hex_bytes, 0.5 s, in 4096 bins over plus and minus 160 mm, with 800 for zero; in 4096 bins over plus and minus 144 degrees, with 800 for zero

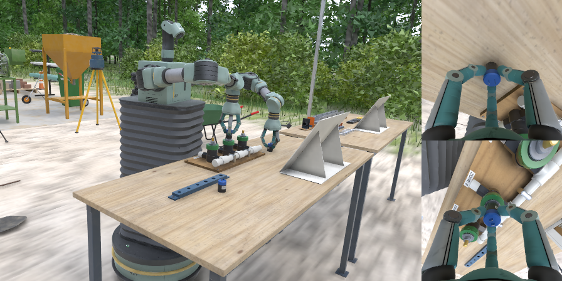R 110 346 1601, -3 100 3, 84 4 -54, 24, tips 0 -19 145, 18 10 145, -17 10 145. L 357 449 1786, 0 100 0, 51 0 -86, 25, tips 0 20 146, 17 -10 146, -19 -11 146. Base. Camera 484, 1 24 97, 100 -6 0

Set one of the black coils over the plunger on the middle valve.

81D7F48067F281DB8DEF38008008007FA7F27FC7FF7F67F3800800800800800800EE3800800800800800800800800800800800800
